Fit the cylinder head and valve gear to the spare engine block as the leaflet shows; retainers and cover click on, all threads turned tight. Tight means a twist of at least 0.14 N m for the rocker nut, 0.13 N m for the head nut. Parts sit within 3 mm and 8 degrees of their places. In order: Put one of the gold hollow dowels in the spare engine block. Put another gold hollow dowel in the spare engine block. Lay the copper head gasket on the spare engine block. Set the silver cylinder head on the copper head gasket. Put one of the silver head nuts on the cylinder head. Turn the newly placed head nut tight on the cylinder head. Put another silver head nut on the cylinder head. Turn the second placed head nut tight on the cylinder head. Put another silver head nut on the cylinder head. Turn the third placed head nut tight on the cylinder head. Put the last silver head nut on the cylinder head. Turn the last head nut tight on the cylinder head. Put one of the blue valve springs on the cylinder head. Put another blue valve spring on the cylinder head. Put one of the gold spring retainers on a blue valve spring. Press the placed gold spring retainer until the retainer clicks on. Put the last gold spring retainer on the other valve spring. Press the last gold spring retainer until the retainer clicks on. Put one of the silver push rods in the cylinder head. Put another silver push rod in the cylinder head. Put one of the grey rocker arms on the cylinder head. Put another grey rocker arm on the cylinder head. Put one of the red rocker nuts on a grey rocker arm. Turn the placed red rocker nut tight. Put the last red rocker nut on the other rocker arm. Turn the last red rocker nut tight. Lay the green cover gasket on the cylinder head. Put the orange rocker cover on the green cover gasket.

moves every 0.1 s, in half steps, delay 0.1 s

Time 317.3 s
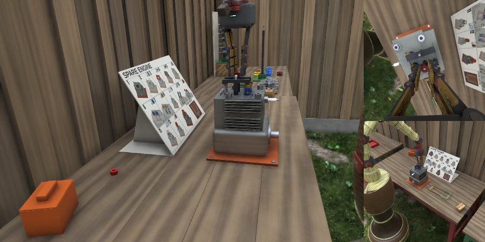C519 R540531457500600500424500565018e597391406

R501494498502610501500
R501494498500610500500
R501494498500612500500
R501494498502604501510
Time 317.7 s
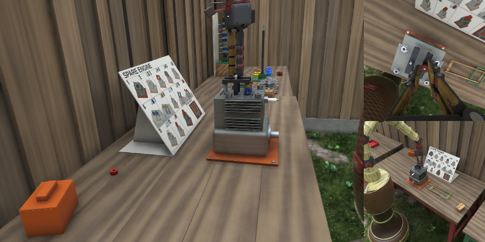C519 R539532457500600499496501600018e597391406

R501494498502564501507
R501494498500522500500
hold
R501496496500500500500
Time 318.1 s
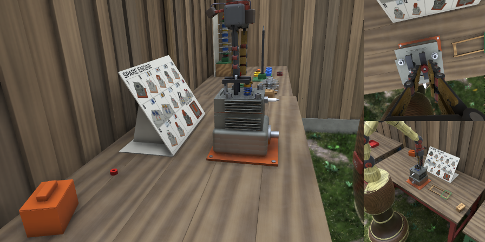C519 R539531458500600500544500590022e597391406

hold
R503498499500492500500
R503498499500452500500
R501498498500410500500
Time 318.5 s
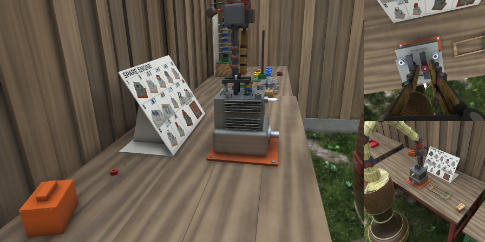C519 R539531457500600500539500592025e597391406

R501498498500390500500
R503496499500386500500
R503496499500384500500
R503494499499384502500
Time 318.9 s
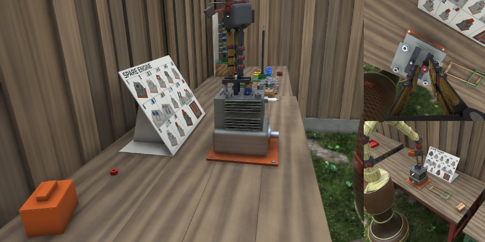C519 R539531457500600500460500591025e597391406

R503486499499386502500
R503478499500386500500
R501482498500384500500
R501492498500384500500
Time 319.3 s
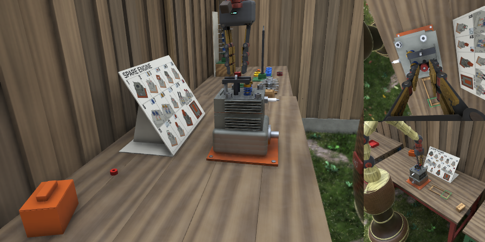C519 R539529457500600500404500529025e598390405

R501496498500386500500
R503498499500386500500
R503498499499384502500
R503498499500384500500
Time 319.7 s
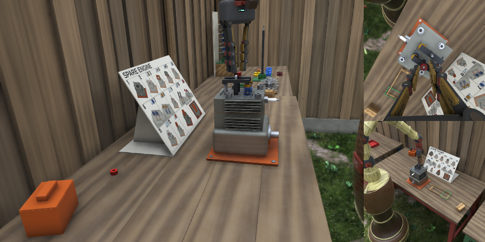C519 R539529457500600500410500456025e598390405

R503496499500386500500
R501496498500386500500
R501498498500386500500
R501498498500384500500
